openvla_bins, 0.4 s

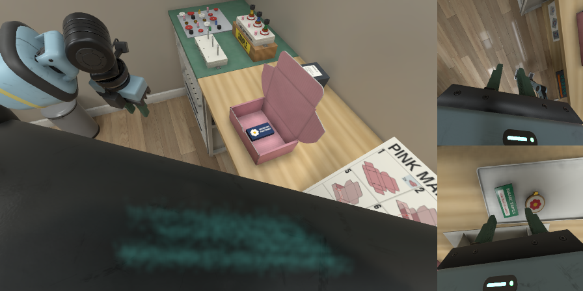R 635 248 447, 0 53 85, 47 75 -46, 61. L -223 -98 509, -1 36 93, 97 24 -9, 32. Base. Head 16 58. Camera 612, 0 -53 -85

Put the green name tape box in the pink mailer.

128 141 154 128 127 126 142 128 128 128 128 128 128 74 128 128 128 128 128
